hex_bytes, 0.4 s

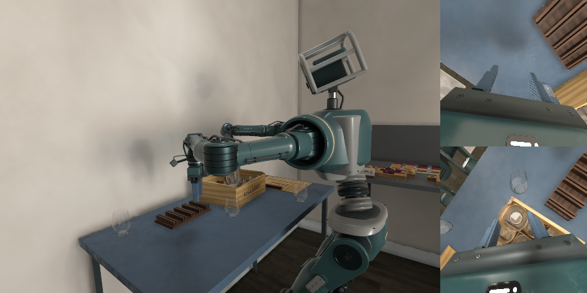R 48 292 1187, 8 88 -48, -99 0 -16, 57. L -98 322 899, 0 100 -1, 11 1 99, 64. Base. Camera 1281, -1 15 99, 100 4 0

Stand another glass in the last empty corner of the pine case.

71D7FFA108008008008838008008008008008006B2800800800
